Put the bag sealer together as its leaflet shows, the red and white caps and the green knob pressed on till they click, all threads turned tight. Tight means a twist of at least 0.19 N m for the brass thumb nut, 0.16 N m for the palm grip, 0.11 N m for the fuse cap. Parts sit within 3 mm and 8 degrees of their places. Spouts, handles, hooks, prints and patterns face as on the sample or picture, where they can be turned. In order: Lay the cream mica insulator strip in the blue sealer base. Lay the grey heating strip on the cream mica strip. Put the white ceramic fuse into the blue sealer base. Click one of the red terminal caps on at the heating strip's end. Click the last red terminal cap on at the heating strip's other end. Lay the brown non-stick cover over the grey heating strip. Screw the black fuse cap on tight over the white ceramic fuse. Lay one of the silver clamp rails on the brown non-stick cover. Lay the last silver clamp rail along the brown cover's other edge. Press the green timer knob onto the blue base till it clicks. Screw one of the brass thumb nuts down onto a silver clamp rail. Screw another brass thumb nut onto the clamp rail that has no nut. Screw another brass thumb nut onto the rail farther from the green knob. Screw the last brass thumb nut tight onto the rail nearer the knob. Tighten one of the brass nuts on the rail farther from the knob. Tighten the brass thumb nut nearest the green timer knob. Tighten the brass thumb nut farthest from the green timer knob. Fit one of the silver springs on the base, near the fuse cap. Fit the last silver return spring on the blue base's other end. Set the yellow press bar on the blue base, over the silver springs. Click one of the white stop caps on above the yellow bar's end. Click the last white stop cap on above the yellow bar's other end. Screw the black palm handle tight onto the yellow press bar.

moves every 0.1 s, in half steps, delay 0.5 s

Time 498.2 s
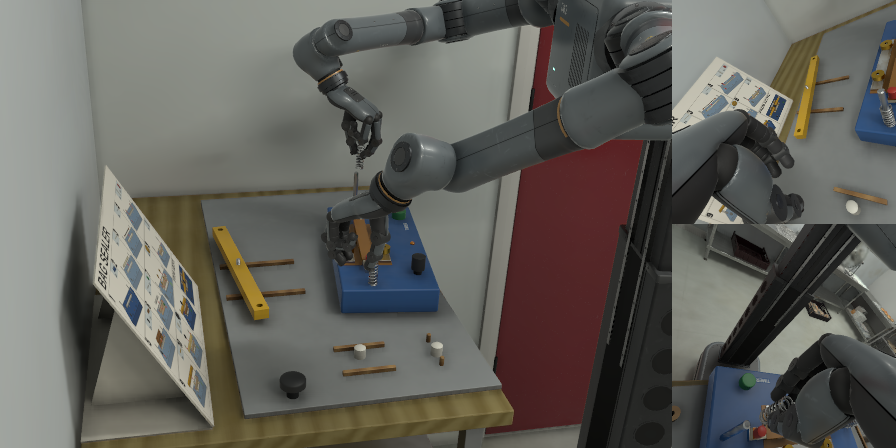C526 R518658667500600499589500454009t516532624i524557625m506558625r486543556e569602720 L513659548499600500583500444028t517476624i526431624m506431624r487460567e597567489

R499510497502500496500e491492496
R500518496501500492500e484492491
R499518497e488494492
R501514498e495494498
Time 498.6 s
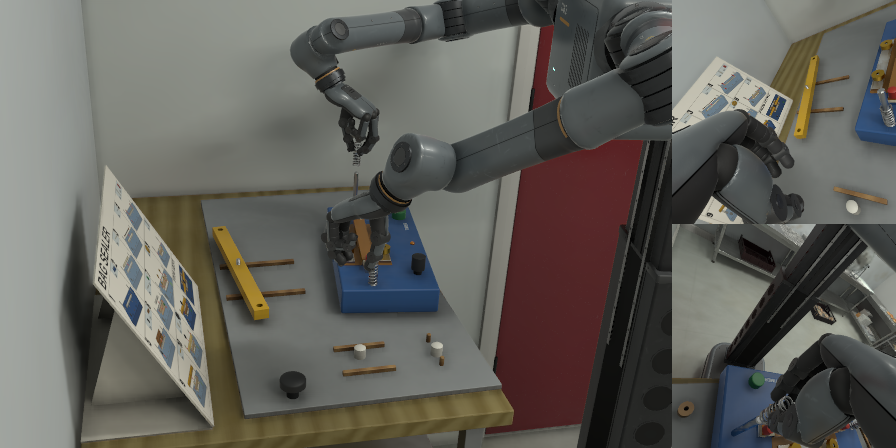C526 R517658670499600500590500456009t516532624i524557625m506558625r486543556e569602720 L513659548499600500583500444028t517476624i526431624m506431624r487460567e597567489

R502510501
R502508501
R500508500
R500508500
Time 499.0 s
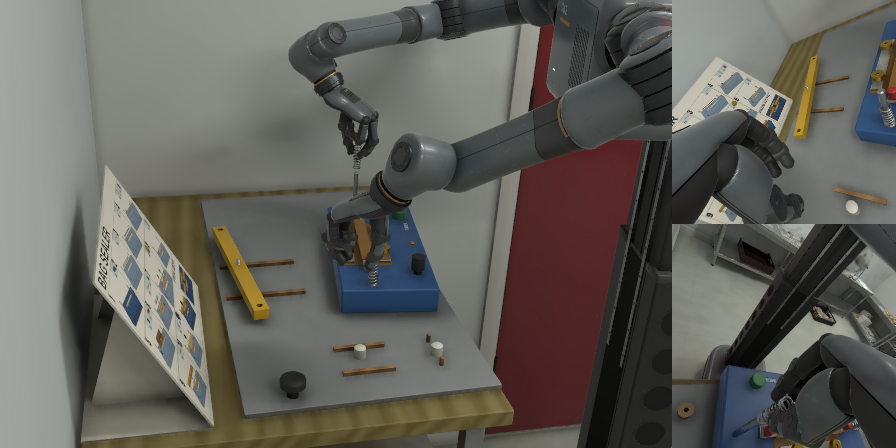C526 R517660669502600500590498456009t516532624i524557625m506558625r486543556e568601719 L513659548499600500583500444028t517476624i526431624m506431624r487460567e597567489

hold
hold
hold
R500518500
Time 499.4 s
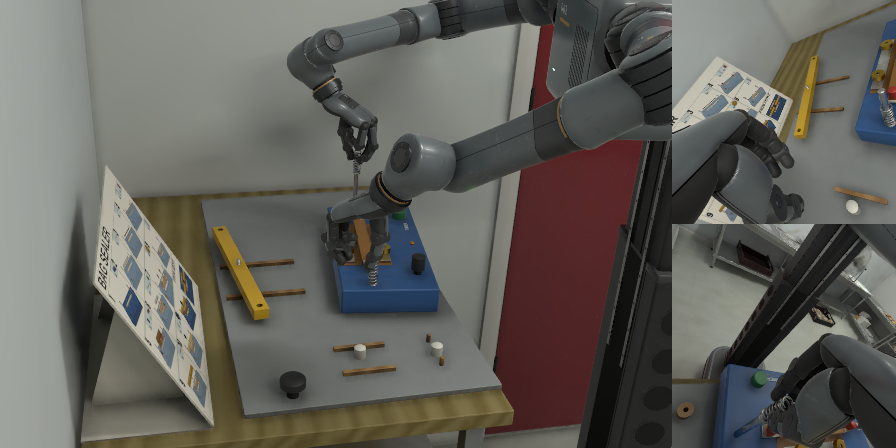C526 R518663669503600500590498456009t516532624i524557625m506558625r486543556e567600719 L513659548499600500583500444028t517476624i526431624m506431624r487460567e597567489

R500538500
R500554500
R500562500
R501562498
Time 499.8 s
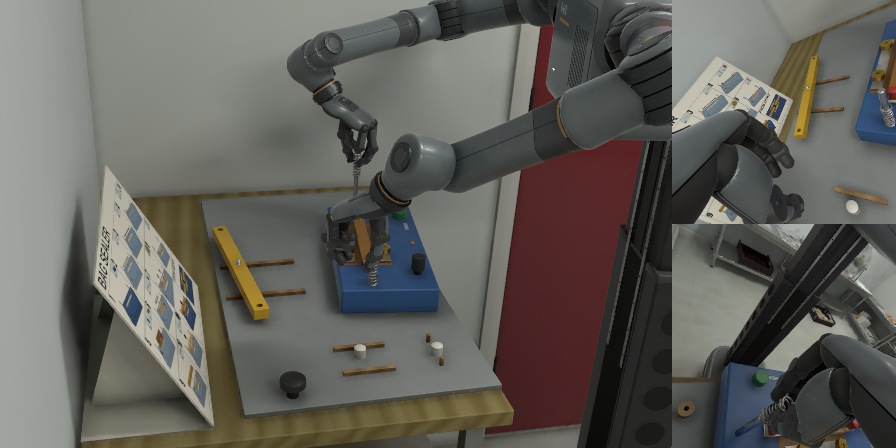C526 R517664669503600500590498456009t516532624i524557625m506558625r486543556e567601718 L513659548500600500583500444028t517476624i526431624m506431624r487460567e597567489

R501554498500500500500
R501542498
R501528498
R501512498
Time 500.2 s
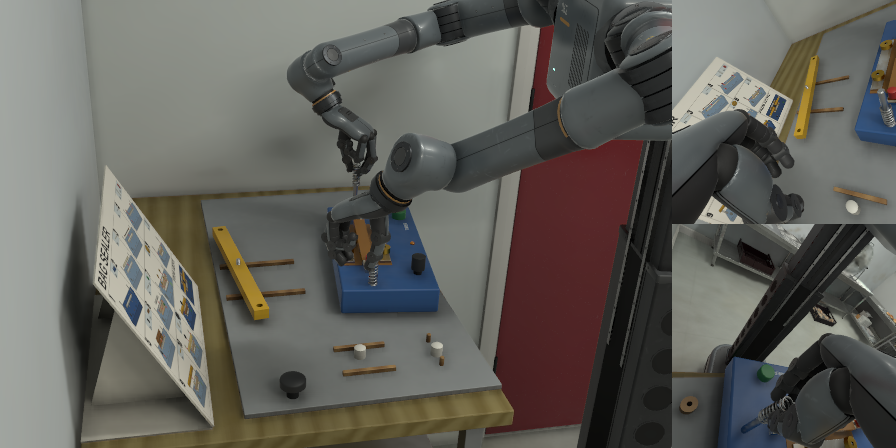C526 R517671669503600500590497456009t516532624i524557625m506558625r486543556e567604717 L513659548499600500583500444028t517476624i526431624m506431624r487460567e597567489

hold
R500502500
hold
Rt501508498i499493498m500498499
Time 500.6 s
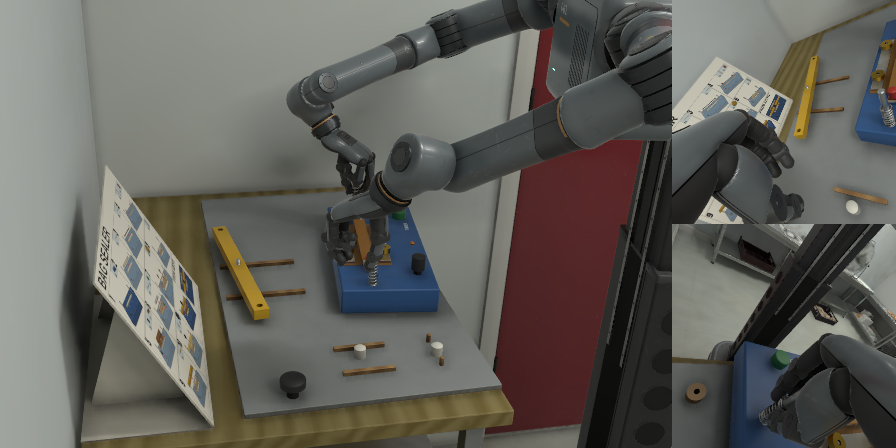C526 R517684669503600500590497456009t516532624i524557625m506557625r486543556e566610712 L513659548499600500583500444028t517476624i526431624m506431624r487460567e597567489

Rt500503500i500498500m500499500
Rt500499500i500501500m500501500
Rt500499500i500501500m500501500
Rt500498500i500502500m500502500
Rt500498500i500502500m500503500
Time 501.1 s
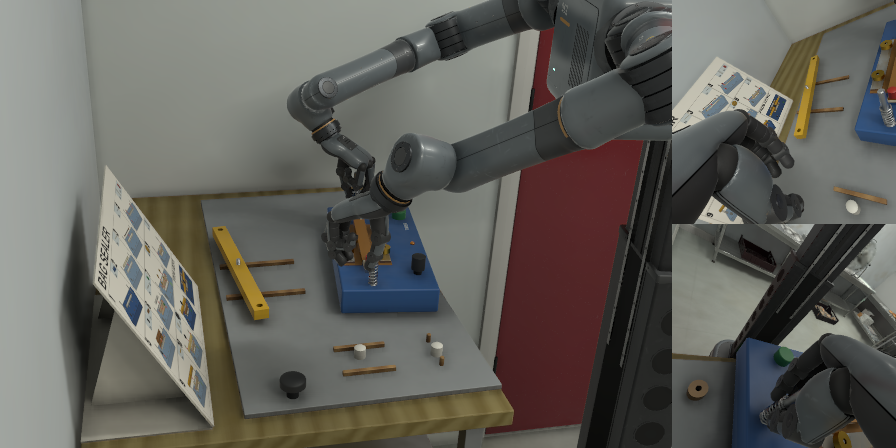C526 R517685669503600500590497456010t516531624i524558625m506558625r486543556e566610712 L513659548499600500583501444028t517476624i526431624m506431624r487460567e597567489

Rt500495500i501507500m500507500r500499502
Rt500490500i501513499m500512500r500499505
Rt501488500i501515500m500514500r500499505
Rt501493500r500499505
Ri500505500r500499505
Rr500499504
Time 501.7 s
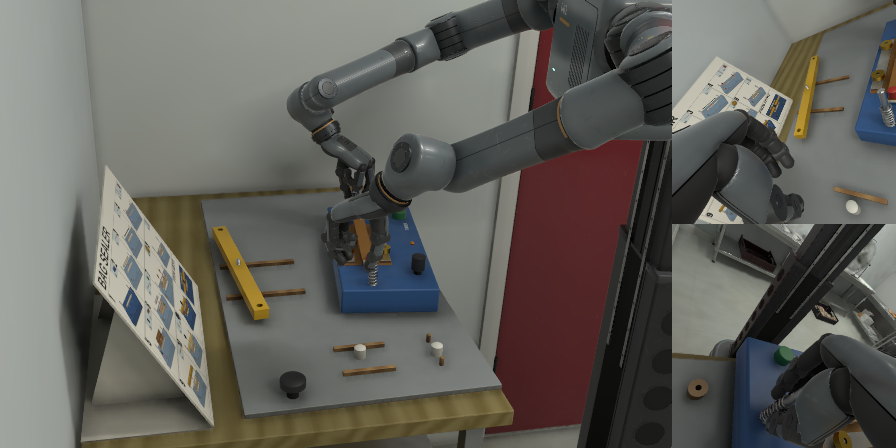C526 R517685669503600500590497456017t516528624i525561625m506561625r486543557e566610712 L513659548499600500583500444028t517476624i526431624m506431624r487460567e597567489

Rr500499503
hold
hold
hold
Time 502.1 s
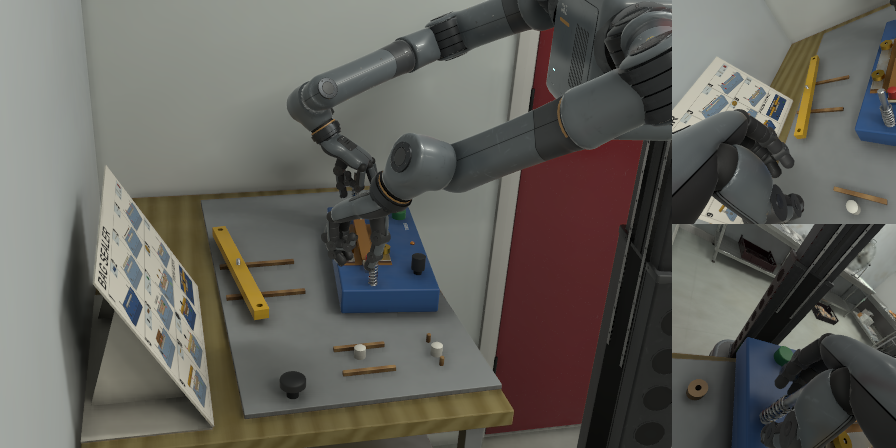C526 R517685669503600500590497456040t517518624i526575625m506574625r487541562e566610712 L513659548499600500583500444028t517476624i526431624m506431624r487460567e597567489

R500496500
R500484500
R500466500
R500440500e500470520
R499426497500504500500
R483442484500522500500
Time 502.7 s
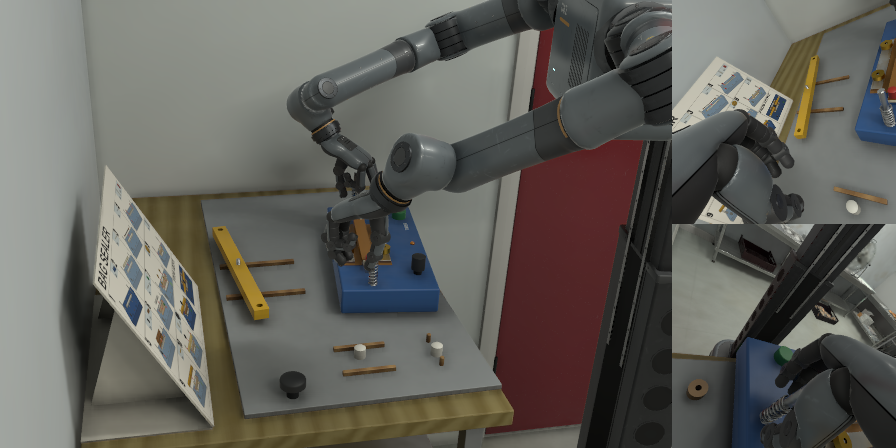C526 R517685669503600500590497456041t517518624i526575625m506575625r487540566e566610712 L513659548499600500583500444028t517476624i526431624m506431624r487460567e597567489

R465472466500540500500
R451496454500556500500
R441510447500564500500
R439516446500566500500
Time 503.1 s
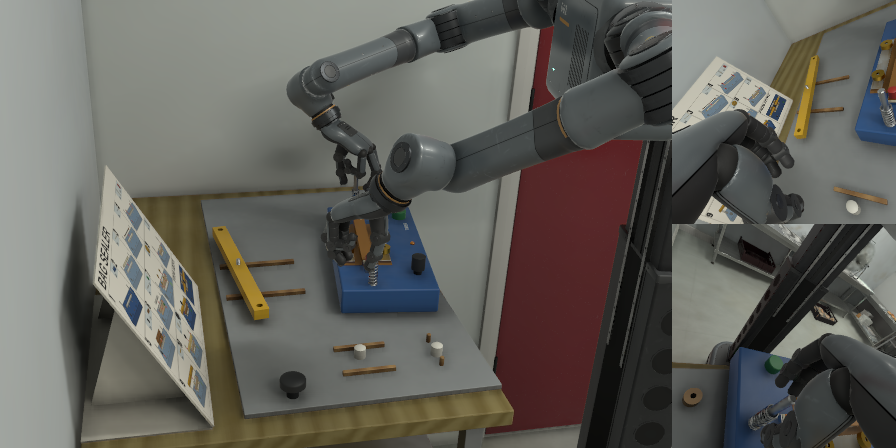C526 R517675669503600500590498456041t517518624i526575625m506575625r487540566e567606715 L513659548500600500583500444028t517476624i526431624m506431624r487460567e597567489

R443516448499566502500
R445516447501568503500e497510488
R443516446501568503500e497510488
R442518445500568504500e498516486
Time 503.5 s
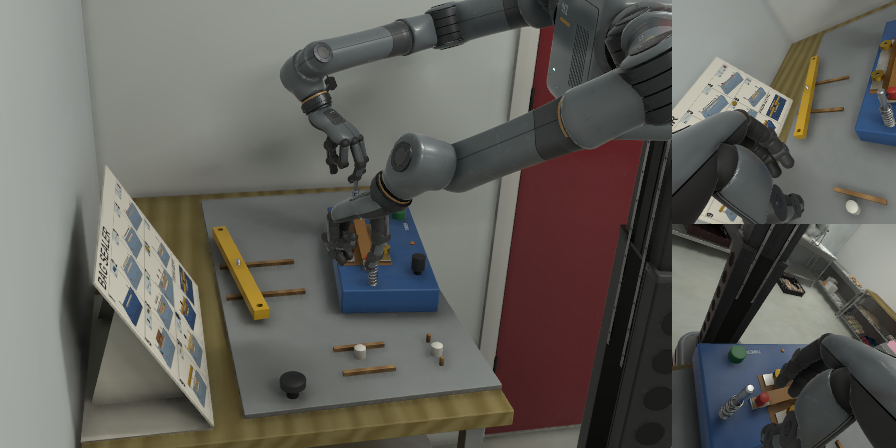C526 R509670661503600500570498429041t517518624i526575625m506575625r487540566e565605714 L513659548499600500583500444028t517476624i526431624m506431624r487460567e597567489

R442520445501568503500e499516484
R443520446501568503500
R443520448501566503500
R443522446501566503500
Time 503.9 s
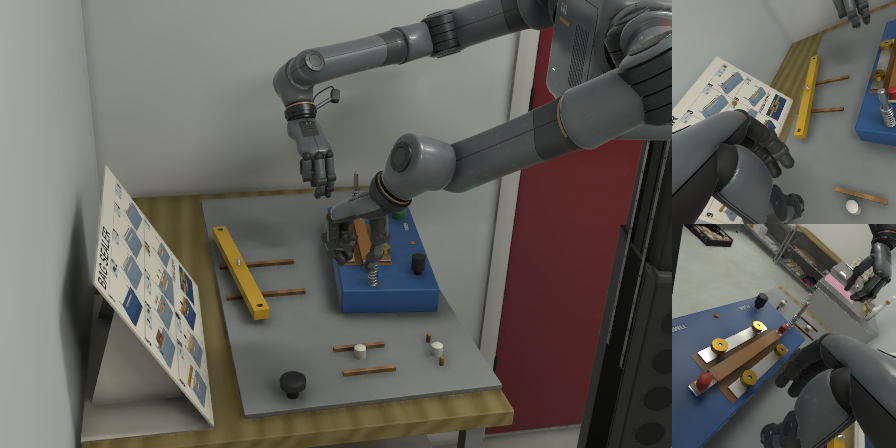C526 R494674648502600499520498402041t517518624i526575625m506575625r487540566e562608709 L513659548499600500583500444028t517476624i526431624m506431624r487460567e597567489

R443524446501568503500
R443526446503568503500
R445528447503566503500
R446532445501566503500
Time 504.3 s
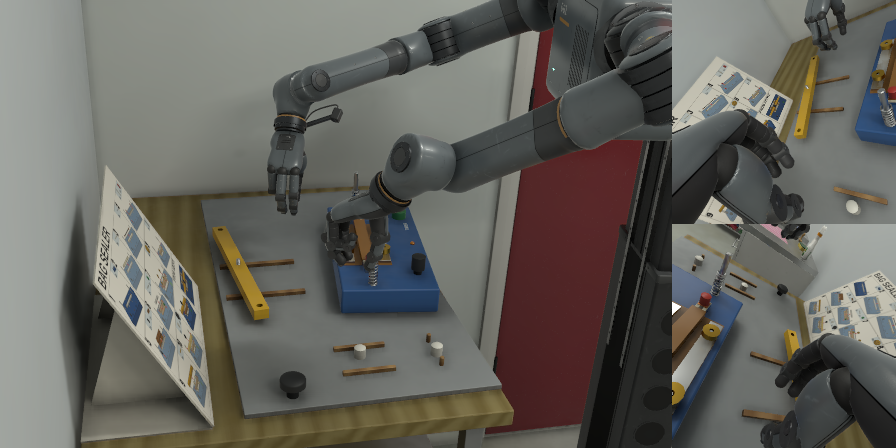C526 R483677637502600499476499403041t517518624i526575625m506575625r487540566e562611705 L513659548499600500583500444028t517476624i526431624m506431624r487460567e597567489

R449538448501566503500
R461540460503552503500
R475540473503536503500
R490526489503518503500
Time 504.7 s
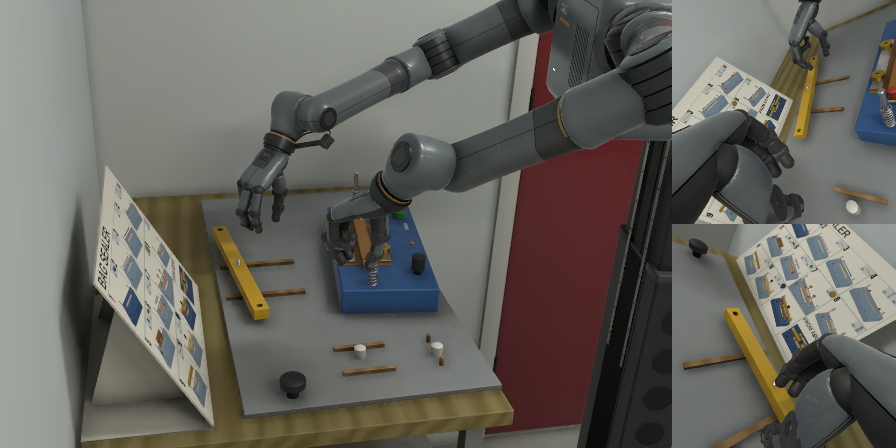C526 R469683624501600499427500432041t517518624i526575625m506575625r487540566e558617691 L513659548499600500583500444028t517476624i526431624m506431624r487460567e597567489

R498508499501506503500
hold
hold
hold
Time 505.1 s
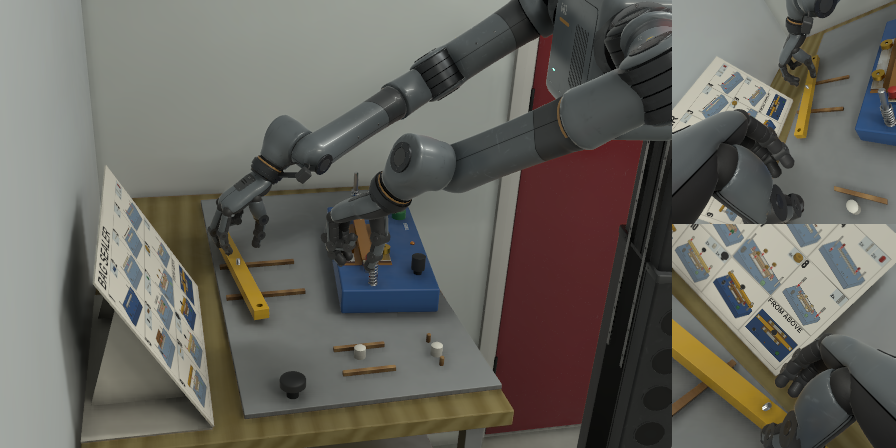C526 R460690616501600499407501462041t517518624i526575625m506575625r487540566e556621675 L513659548499600500583500444028t517476624i526431624m506431624r487460567e597567489

hold
R499514497
R499528497502498501500
R501532498
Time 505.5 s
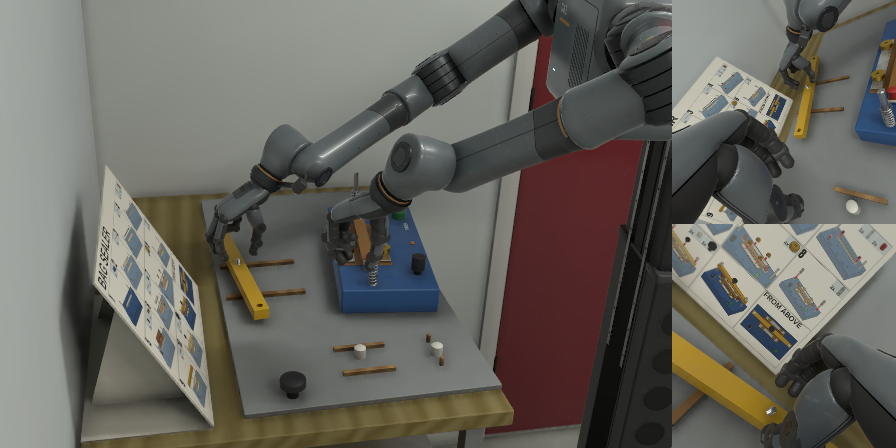C526 R460692615500600499405500467041t517518624i526575625m506575625r487540566e557621670 L513659548499600500583500444028t517476624i526431624m506431624r487460567e597567489

R500528500
R500520500
R500512500
hold
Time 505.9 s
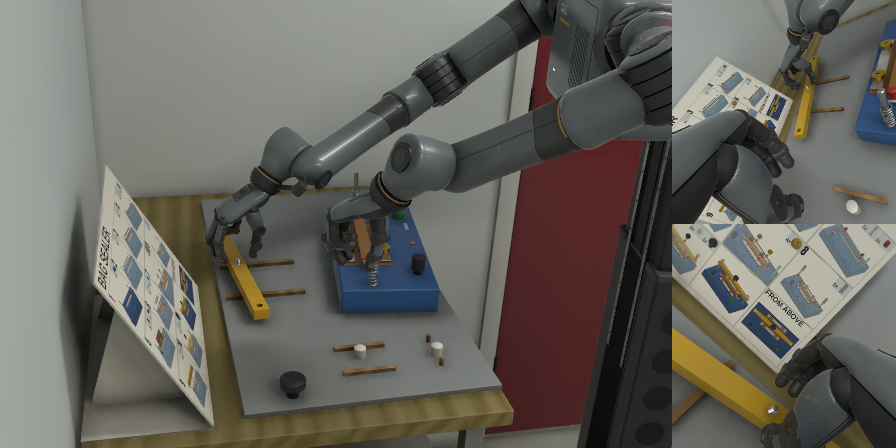C526 R459696615500600500406500467041t517518624i526575625m506575625r487540566e557622667 L513659548499600500583500444028t517476624i526431624m506431624r487460567e597567489

hold
hold
Rt500506500i499494500m500495500
hold
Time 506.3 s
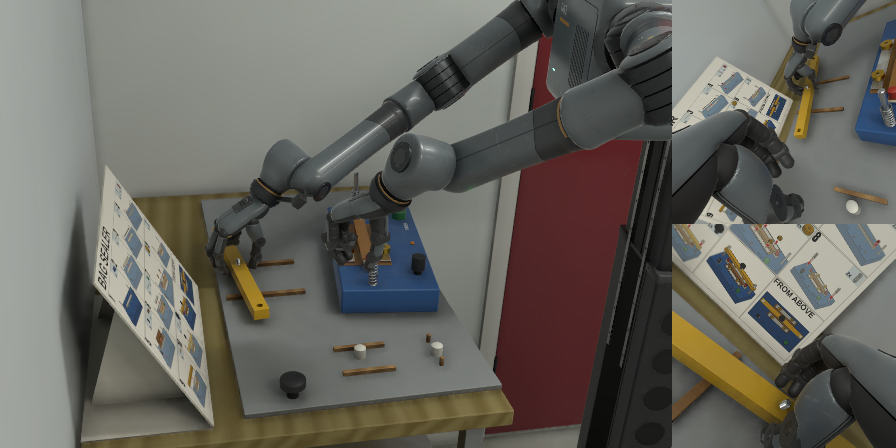C526 R459700615500600500406500467041t517518624i526575625m506575625r487540566e557622663 L513659548499600500583500444028t517476624i526431624m506431624r487460567e597567489

Rt500506500i499494500m500495500
Rt500505500i499494500m500495500
Rt500505500i499494500m500495500
Rt500502500i499494500m500495500
Rt500500499i500499500m500498500
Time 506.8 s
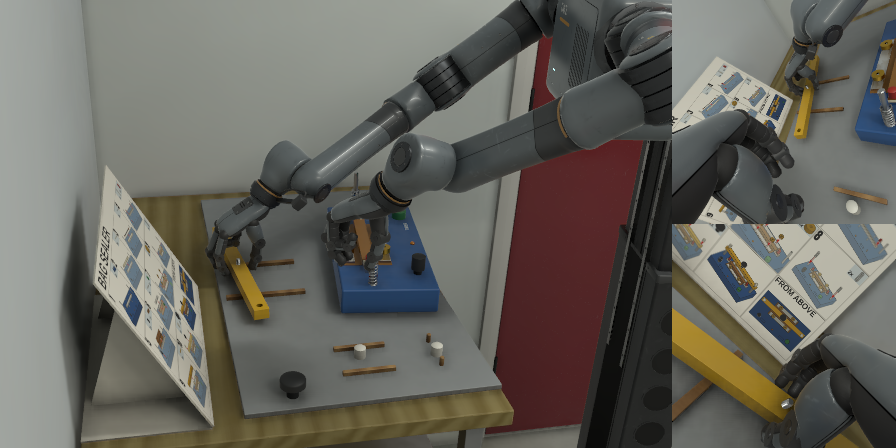C526 R459700615499600500406500467036t517521624i526573625m506573625r487540566e557622663 L513659548499600500583500444028t517476624i526431624m506431624r487460567e597567489

Rt501511497i500494498m500496498r500500499
Rt502522494i499490497m500493497r500500497
Rt503529490i499486495m500489495
Rt503527491r500500497
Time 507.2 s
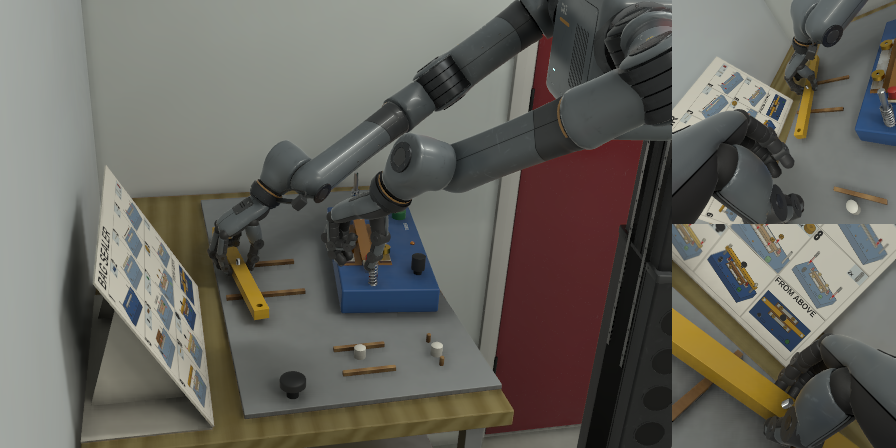C526 R459700615499600500406500467026t517525624i525567625m506567625r487540566e557622663 L513659548499600500583500444028t517476624i526431624m506431624r487460567e597567489

Rt503527491i499486496m500489496r500500497
hold
Rr500500497
hold
Ri499485495m500488495r500501497
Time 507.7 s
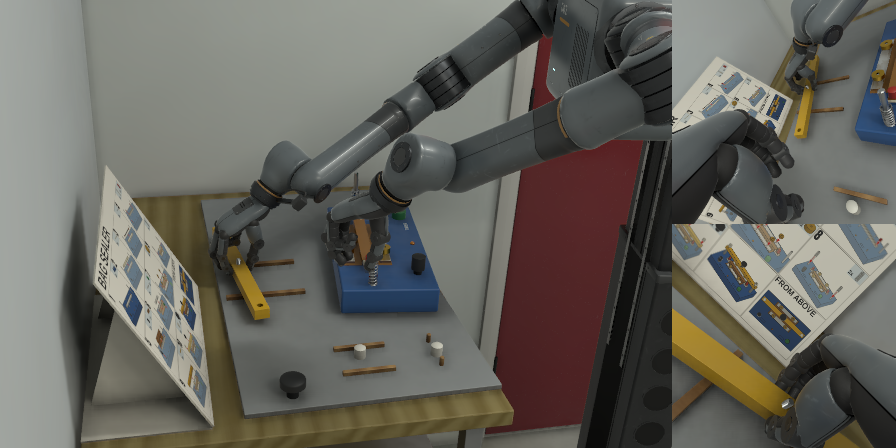C526 R459701615499600500406500467022t517527623i525566625m506566624r487540563e557622663 L513659548499600500583500444028t517476624i526431624m506431624r487460567e597567489

R502492501
R504474502
R514452502500504500500r500501499
R534430507500506500500
R555420514500508500500e524516592
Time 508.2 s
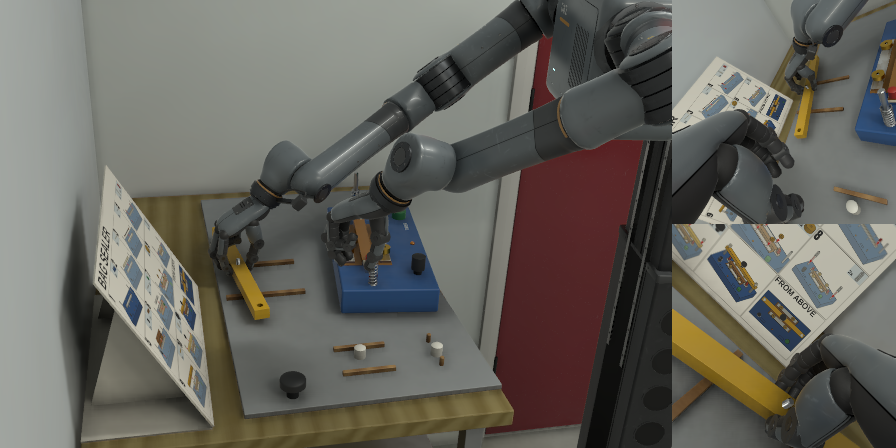C526 R459700615499600500406500467022t517527623i525566625m506566624r487540560e557622663 L513659548499600500583500444028t517476624i526431624m506431624r487460567e597567489

R571420519500508500500e530514588
R581428519498510499500e537514578
R586434519499510497500
R588442520501510498500
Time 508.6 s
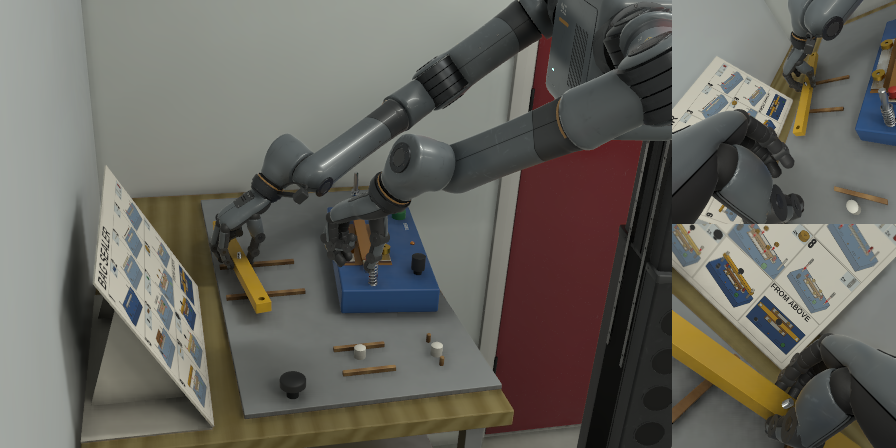C526 R462694615500600500405500468022t517527623i525565625m506566624r487542558e559624674 L513659548500600500583500444028t517476624i526431624m506431624r487460567e597567489

R591446522501512498500
R596452521501512498500
R598456522501510498500
R599466523501510498500e549510542
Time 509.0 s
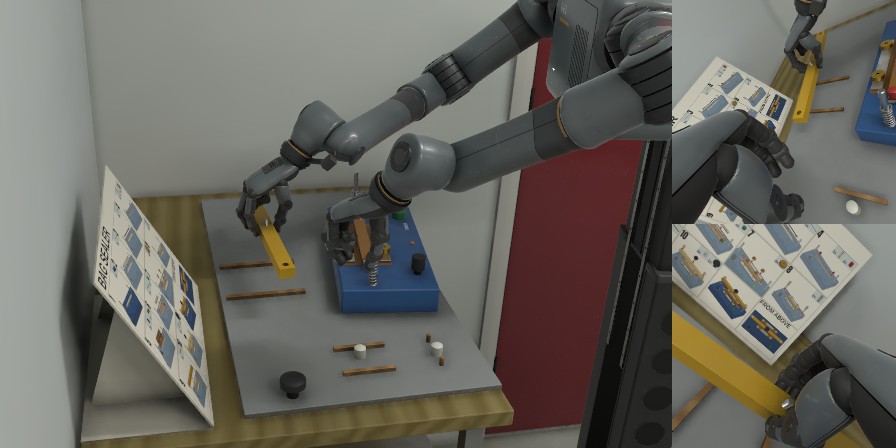C526 R478677619499600500403499475022t517527623i525565625m506566624r487542557e567627692 L513659548499600500583500444028t517476624i526431624m506431624r487460567e597567489

R601476524501512498500e552508539
R588494520501510498500e552510530
R562518513501506498500e544510520
R534524507501504498500e528508511
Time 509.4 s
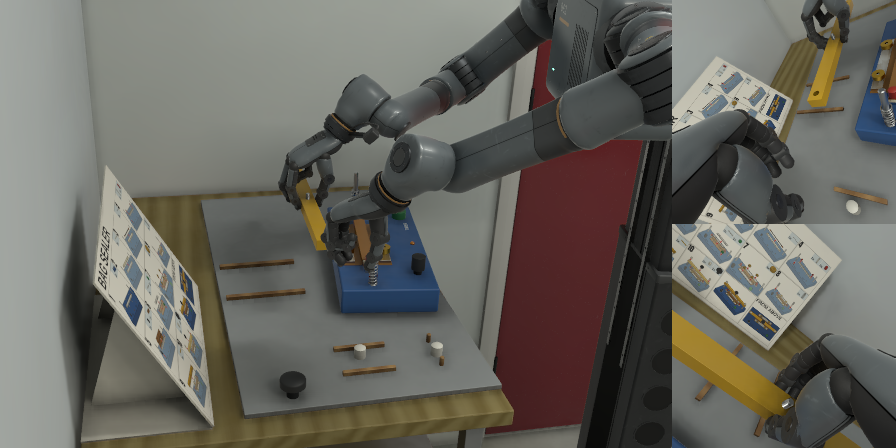C526 R495667623499600500402499482022t517527624i525565625m506566624r487542557e575630700 L513659548500600500583500444028t517476624i526431624m506431624r487460567e597567489

R513512501e512504503
Re502500501
hold
hold
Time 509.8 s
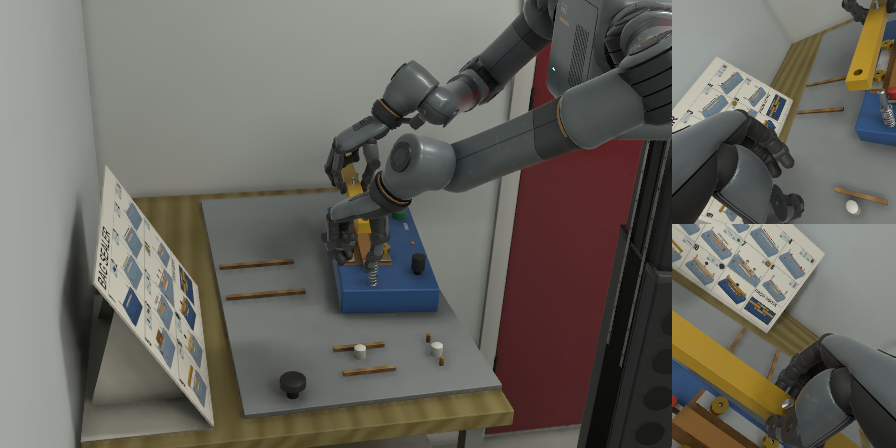C526 R516662628499600500400499490022t517527624i525565625m506566624r487542557e587632708 L513659548499600500583500444028t517476624i526431624m506431624r487460567e597567489

R501504498500502500500
R499510497
R498510499499502502500
R500508500
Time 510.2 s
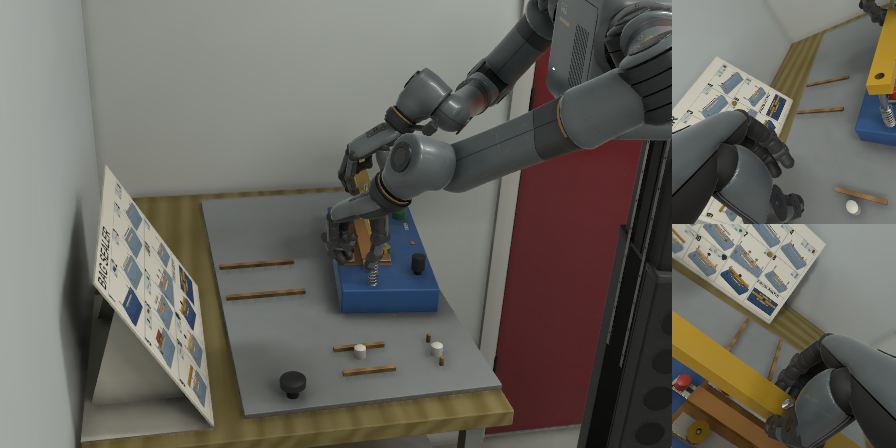C526 R520666629500600500400500492022t517527624i525565625m506566624r487542557e591633709 L513659548500600500583500444028t517476624i526431624m506431624r487460567e597567489

R502506501
R502506501
R500508500
R501504498t505526491r500501499
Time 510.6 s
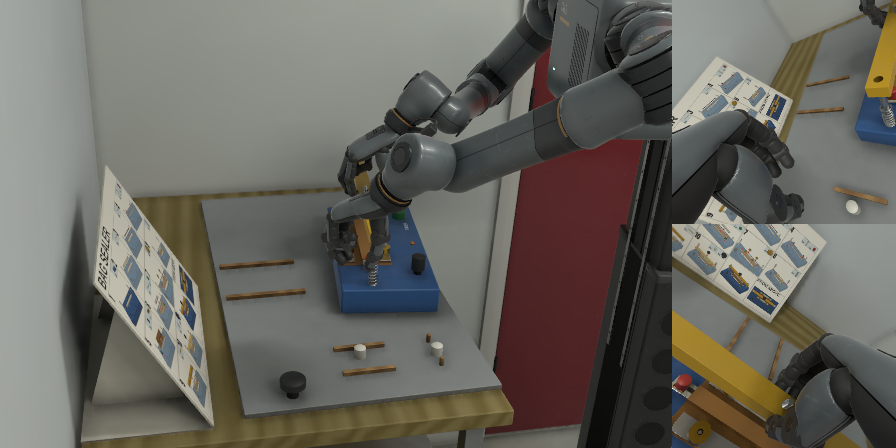C526 R520667629500600500400500493022t517527624i525565625m506566624r487542557e591634708 L513659548499600500583500444028t517476624i526431624m506431624r487460567e597567489

R501502498
hold
hold
hold
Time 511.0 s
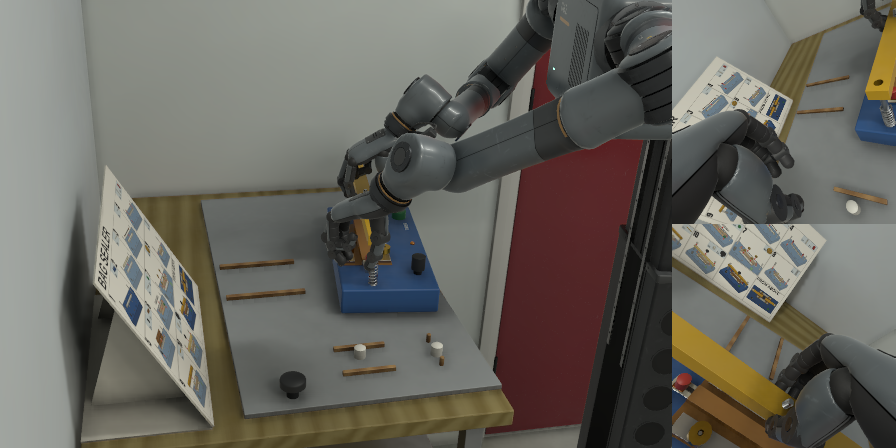C526 R520669629499600500400499494022t516527623i525565625m506566624r487542557e592634708 L513659548499600500583500444028t517476624i526431624m506431624r487460567e597567489

R501510498
R500522500
R501530498
R501530498
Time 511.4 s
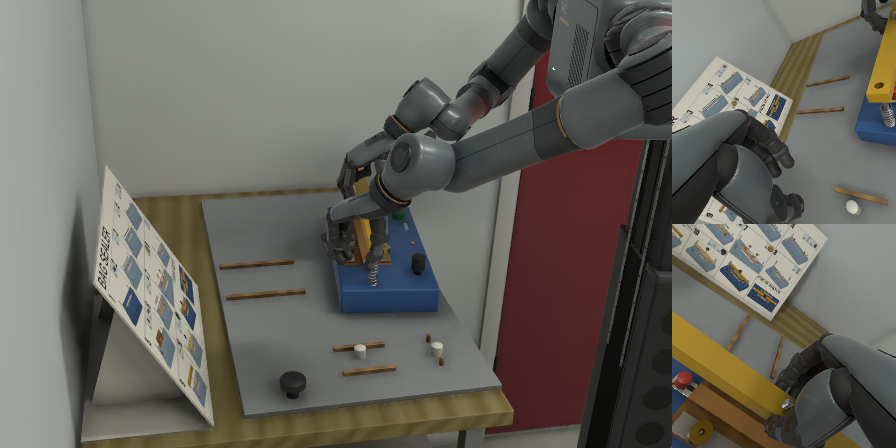C526 R520670629499600500400499494022t517527624i525565625m506566624r486543556e592634708 L513659548499600500583500444028t517476624i526431624m506431624r487460567e597567489

R501524498
R501514498
hold
hold
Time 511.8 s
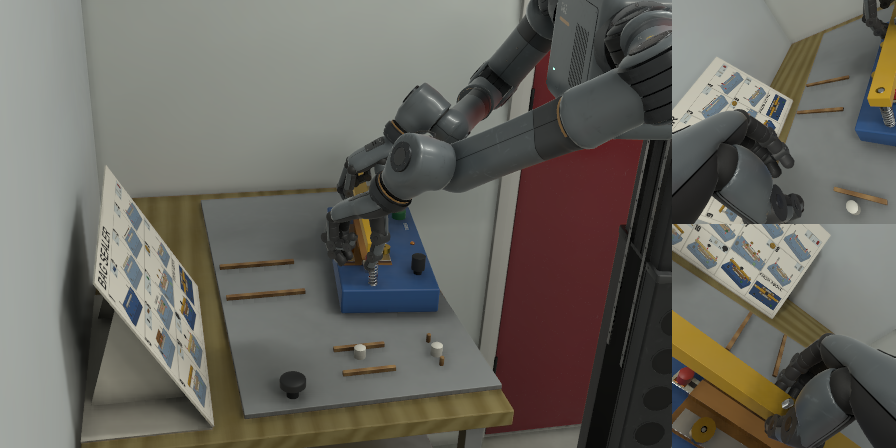C526 R520674629499600500400499494022t517527624i525565625m506566624r486543556e593635708 L513659548499600500583500444028t517476624i526431624m506431624r487460567e597567489

R500498500
hold
hold
hold
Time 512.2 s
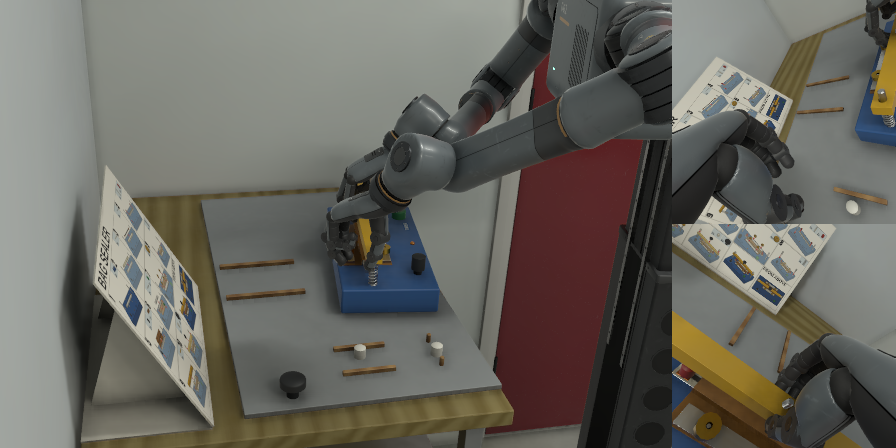C526 R520678629499600500400499494022t517527623i525565625m506566624r486543556e594635708 L513659548499600500583500444028t517476624i526431624m506431624r487460567e597567489

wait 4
Rt505525492m500489496 Li500499500
R501500498t502512497i499493498m500495498
R501502498t500499500i500501500m500499500
Rm500501500
Rt500499500i500502500m500502500
Rt500499500i500502500m500503500
Rt500497500i500503500m500503500
Rt500496500i500505500m500505500r500498504
Rt500497500m500503500r500499505
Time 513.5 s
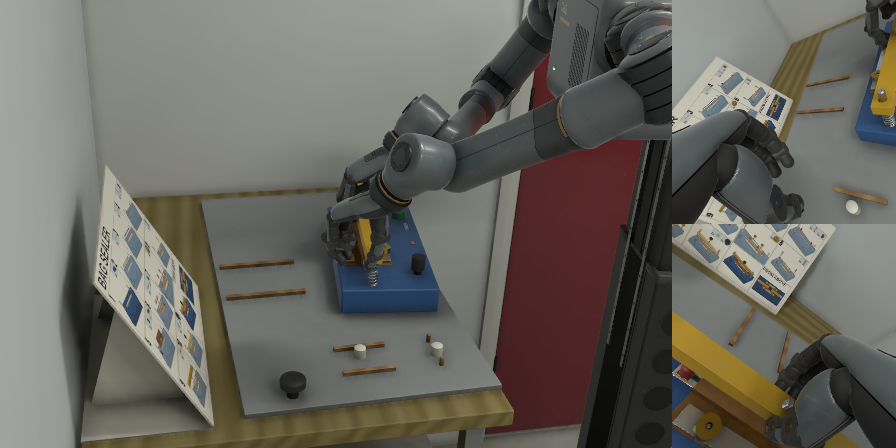C526 R520678629499600500400499494026t517525624i525567625m506567625r486543556e594635708 L513659548499600500583500444029t517476624i526430625m506431624r487460567e597567489

Ri500502500r500499505
Rr500499506
hold
Rr500499504
Rt500501500
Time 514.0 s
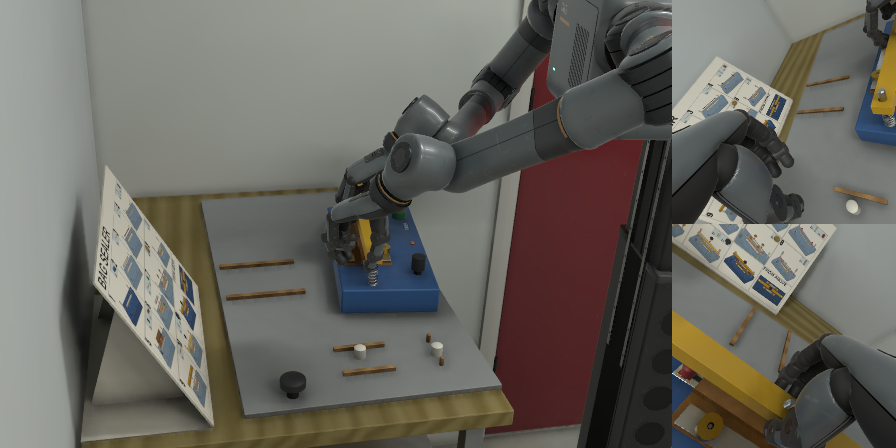C526 R520678629499600500400499494032t516522624i526570625m506570625r486542557e594635707 L513659548499600500583500444029t517476624i526430625m506431624r487460567e597567489

hold
R500492500r500500501 L501504503500494500500
R500480500 L503512503500486500500
R499458502 L505526504498474499500
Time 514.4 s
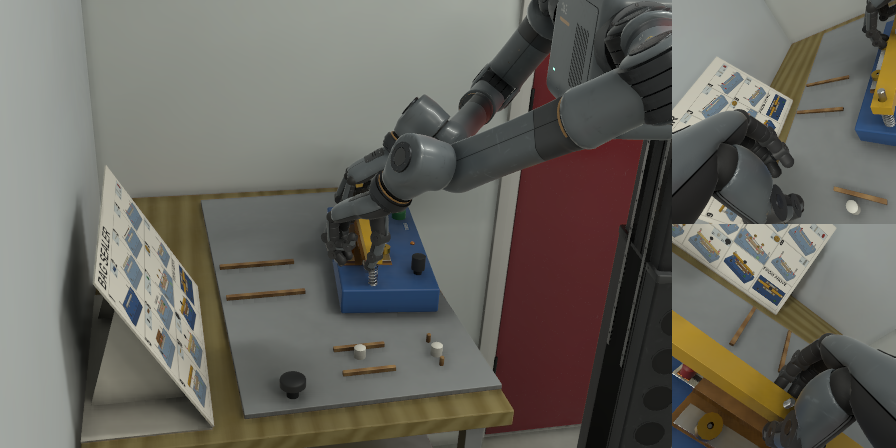C526 R520678629499600500400499494035t516521624i526572625m506572625r487541564e594635707 L513659548499600500583500444029t517476624i526430625m506431624r487460567e597567489

R498436505 L506540505498458499500
R484428521502502501500 L507552510500448500500
R466434542501504498500 L508560512502442501500
R454452558e485470528 L508566512501438503500
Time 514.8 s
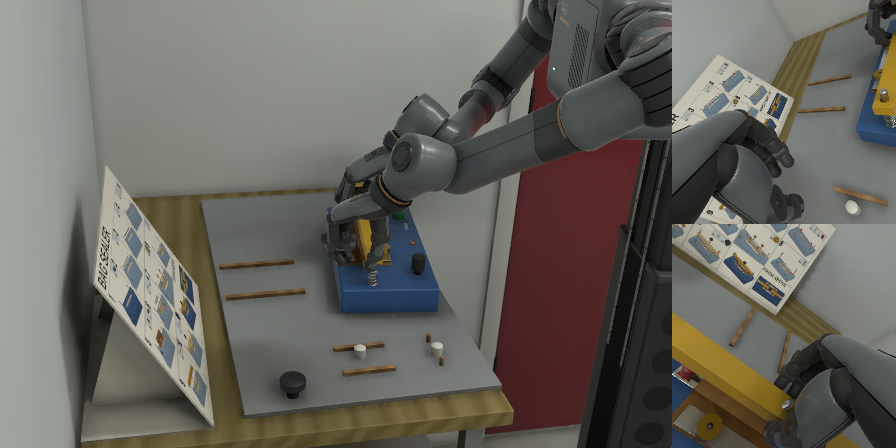C526 R520677629499600499400499494034t516522624i526572625m506572625r487540566e594635708 L513660548500600500585500447029t517476624i526430625m506431624r487460567e597568489

R446470570500504500500e491468533 L506570511499436502500
R451488564500504500500 L506574511500438500500
R464502545 L506580507500440500500e471584535
R479506526 L506574505498448499500
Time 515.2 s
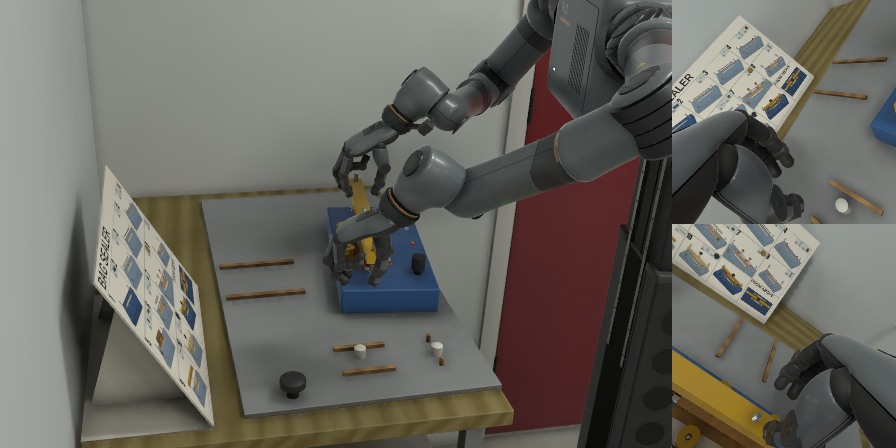C526 R518664632499600500400499495034t516522624i526572625m506572625r487540567e592634709 L515669550501600500597499477029t517476624i526430625m506431624r487460567e596577488

L503556503498464499500
L502534501500478500500
hold
hold
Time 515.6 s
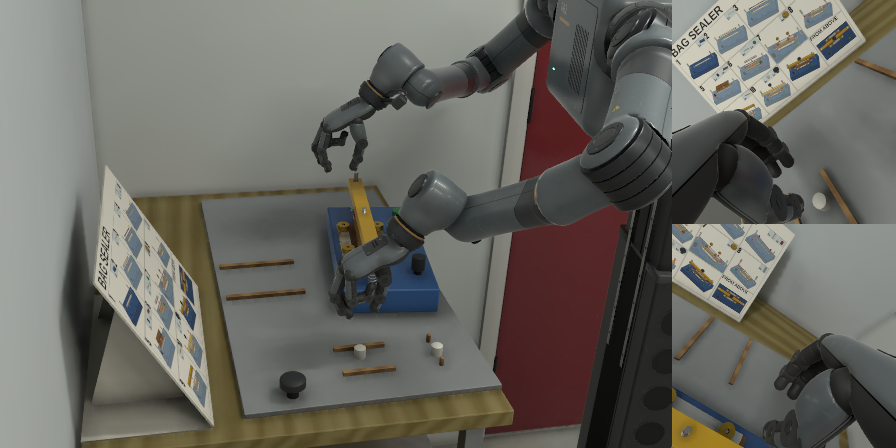C526 R507658646500600500400500497034t516522624i526572625m506572625r487540567e590628715 L516685552500600501597500525029t517476624i526430625m506431624r487460567e592595492

hold
L500502500
L500516500
L500528500
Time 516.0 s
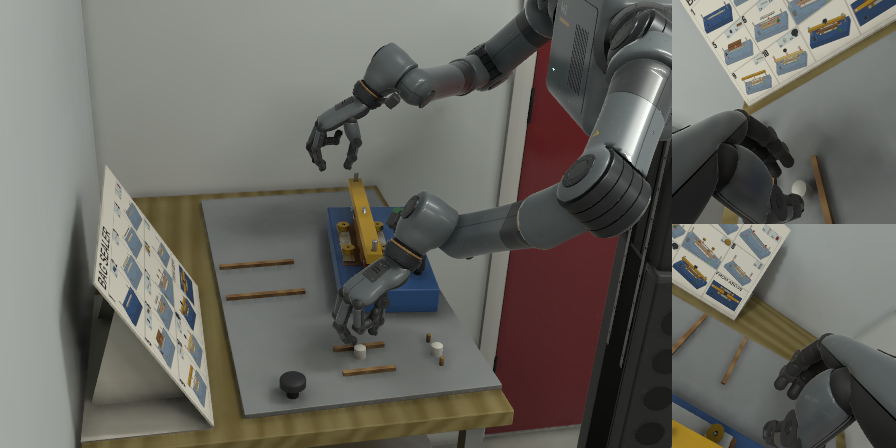C526 R505659648500600500400500497034t516522624i526572625m506572625r487540567e590627716 L516696552500600500588500548029t517476624i526430625m506431624r487460567e588608499

R500500500 L500530500
L500528500
L500520500
L500512500
hold
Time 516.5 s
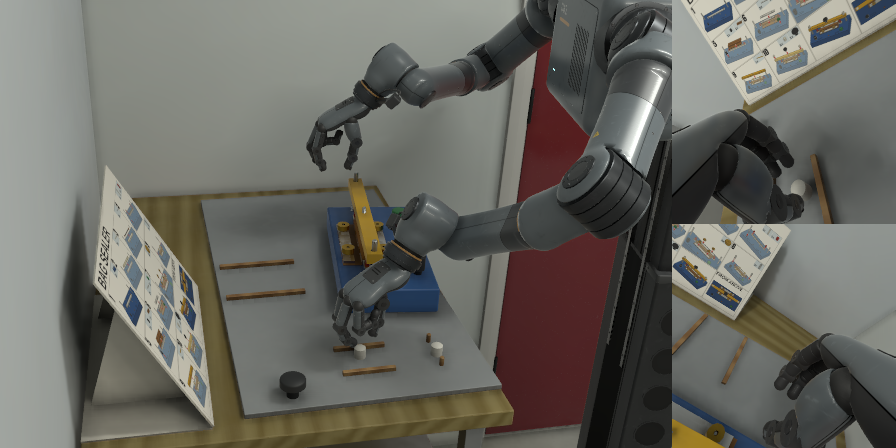C526 R505659648500600500400500497034t516522624i526572625m506572625r487540567e590627716 L516697553500600500588500547029t517476624i526430625m506431624r487460567e588609499

hold
hold
Lt500495500i500504500m500505500
hold
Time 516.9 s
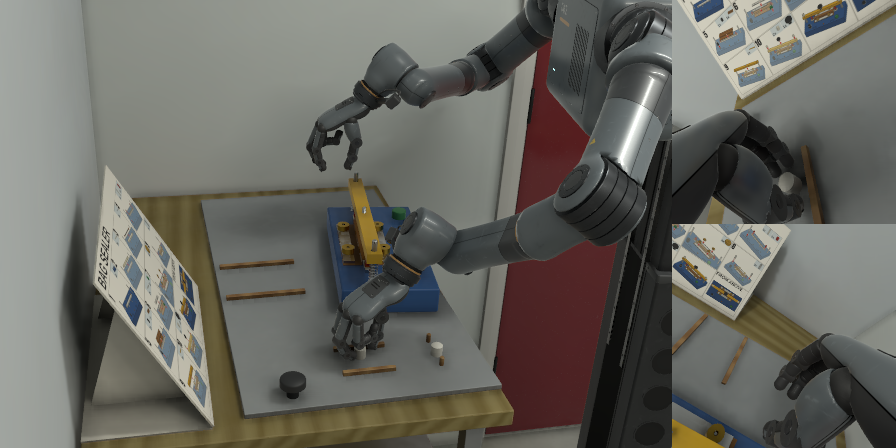C526 R505659648500600500400500497034t516522624i526572625m506572625r487540567e590627716 L516703552500600500588500548029t517476624i526430625m506431624r487460567e588612501

Lt500495500i500504500m500505500
Lt500496500i500505500m500505500
Lt500496500m500505500
Lt500496500i500505500m500505500
Lt500501500i500505500m500501500
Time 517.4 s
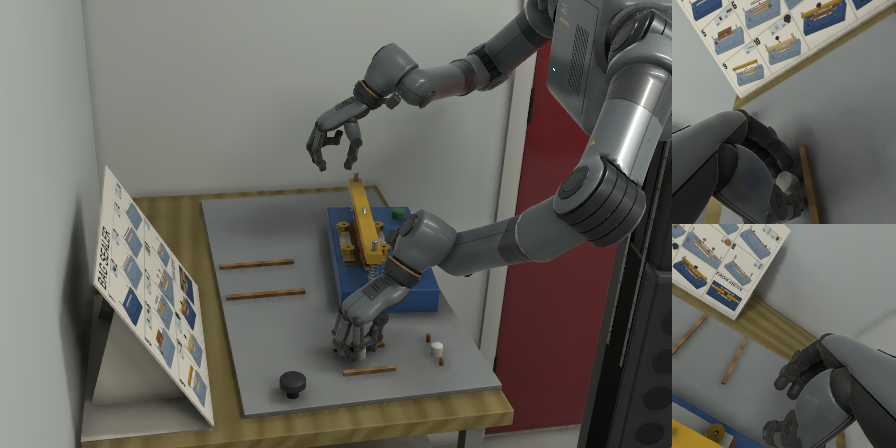C526 R505659648500600500400500497034t516522624i526572625m506572625r487540567e590627716 L516704552500600500588500547025t517474624i525432625m506433625r487460567e588612501

Lt500501500i500505500
Lt500496499i500501500m500502499
Lt501490497i500501499m500504498r500500498
Lt501490498r500500497
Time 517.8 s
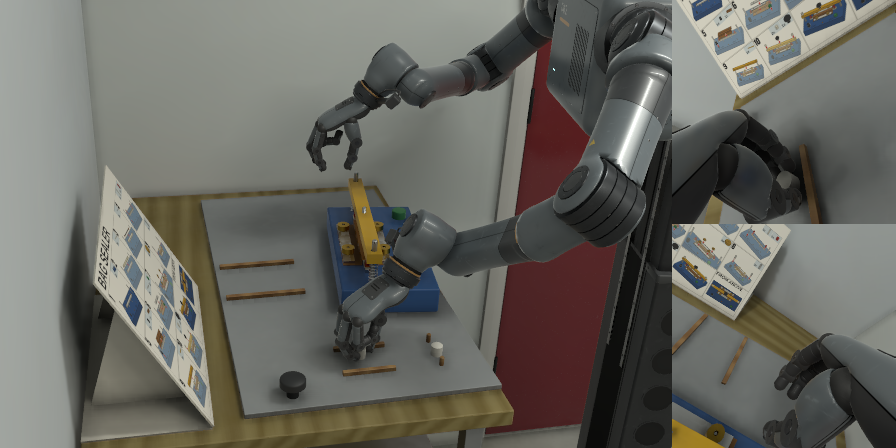C526 R505659648500600500400500497034t516522624i526572625m506572625r487540567e590627716 L516704552500600500588500547015t517469624i525437625m506439625r487460567e588612501

Lt501491498i500503499m500504499
Lm500505498r500500497
Li500504499r500500497
Lt501492498
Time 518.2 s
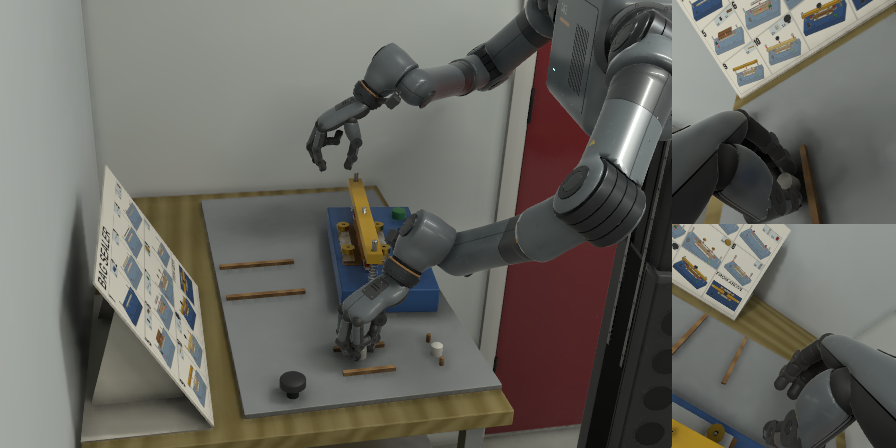C526 R505659648500600500400500497034t516522624i526572625m506572625r487540567e590627716 L516704552500600500588500547013t516469624i525439625m506440625r487460566e588612501

Lr500500497
hold
Li500504498r500499497
L502492501500502500500t500491497
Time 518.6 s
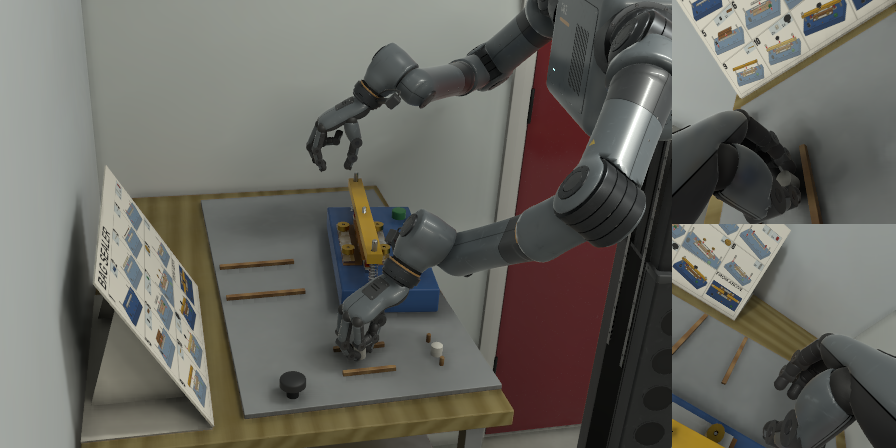C526 R505659648500600500400500497034t516522624i526572625m506572625r487540567e590627716 L516704552500600500588500547012t517467623i525439625m506440625r487460563e588612501

L502476501500506500500m500505498r500499498e498480490
L502452510500518500500i500504499r500499498e498462481
L504428524500536500500i500505499
L508418541500552500500t501491498m500506498r500499499
L508418554500564500500t501490498
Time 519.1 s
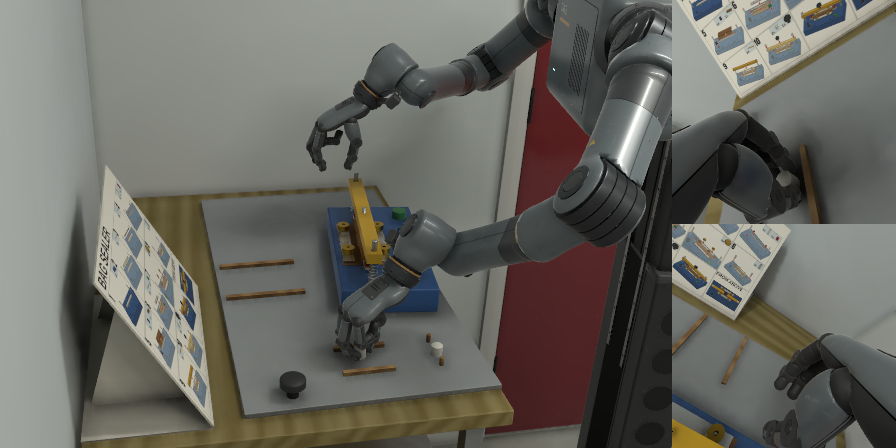C526 R505659648500600500400500497034t516522624i526572625m506572625r487540567e590627716 L516704553500600500588500547011t517467623i525439624m506440624r487459559e588612501

L511428562501570498500t501489497
L510436564501570498500e490444489
L510442566500570500500e483448494
L511448567500572500500e478454501
